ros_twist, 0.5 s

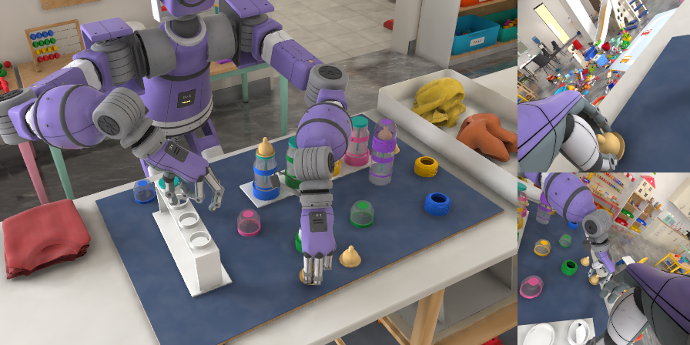R 569 -186 216, 0 0 -100, 60 80 0, 64, tips 15 7 125, 24 87 126, 6 86 126, -10 40 66. L 703 1 46, 1 0 -100, -90 44 -1, 28, tips 15 -23 124, 24 -67 126, 7 -66 125, -10 -41 61. Base. Camera 1331 -419 841, -73 36 -58, 47 88 -4

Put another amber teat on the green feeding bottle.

right_twist: {linear: {x: 0.088, y: 0.219, z: -0.101}, angular: {x: 0.01, y: 0.00, z: -0.34}}
right_gripper: {position: 0.064}
right_thumb: {thumb_x: 0.000, thumb_y: 0.000, thumb_z: 0.000}
right_index: {index_x: 0.000, index_y: 0.000, index_z: 0.000}
right_middle: {middle_x: 0.000, middle_y: 0.000, middle_z: 0.000}
right_ring: {ring_x: 0.000, ring_y: 0.000, ring_z: 0.000}
left_twist: {linear: {x: -0.145, y: 0.159, z: 0.111}, angular: {x: 0.01, y: 0.01, z: -0.11}}
left_gripper: {position: 0.013}
left_thumb: {thumb_x: 0.003, thumb_y: -0.008, thumb_z: -0.002}
left_index: {index_x: 0.000, index_y: 0.004, index_z: -0.002}
left_middle: {middle_x: 0.000, middle_y: 0.000, middle_z: 0.000}
left_ring: {ring_x: 0.000, ring_y: -0.002, ring_z: -0.008}
cmd_vel: {linear: {x: 0.000, y: 0.000}, angular: {z: 0.000}}
